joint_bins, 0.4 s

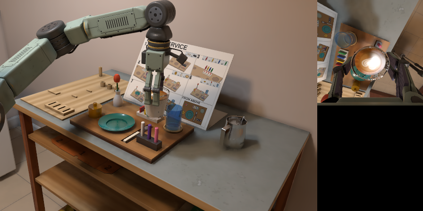R joints -22 108 72 94 70 106 -8, 661 -231 183, 0 0 -100, -94 -35 0, 82. Torso joints 577. Base. Camera -22 -711 546, 74 51 -43, 59 -81 6

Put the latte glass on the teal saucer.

84 129 125 154 119 122 145 159 127 128 128 128
